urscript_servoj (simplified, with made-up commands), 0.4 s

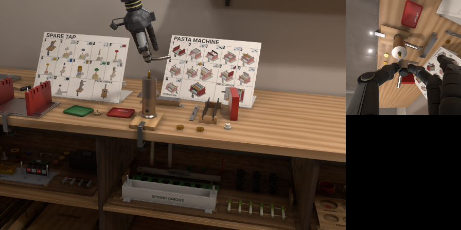R joints 14 29 -23 98 7 40 -53, 672 -413 261, 16 -23 -96, 96 27 9, 20, tips 0 -23 175, 30 94 176, 0 20 177, -30 94 177. Torso joints 557. Camera -794 -851 600, 91 21 -35, 23 -97 3
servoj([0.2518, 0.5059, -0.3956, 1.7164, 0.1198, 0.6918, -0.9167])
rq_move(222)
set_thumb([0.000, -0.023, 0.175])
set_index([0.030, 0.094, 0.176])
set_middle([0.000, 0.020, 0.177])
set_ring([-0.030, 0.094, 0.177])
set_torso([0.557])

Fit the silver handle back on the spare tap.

servoj([0.1540, 0.5542, -0.5004, 1.7388, 0.0876, 0.6477, -0.6655])
rq_move(247)
set_thumb([0.000, 0.009, 0.159])
set_middle([0.000, -0.026, 0.149])
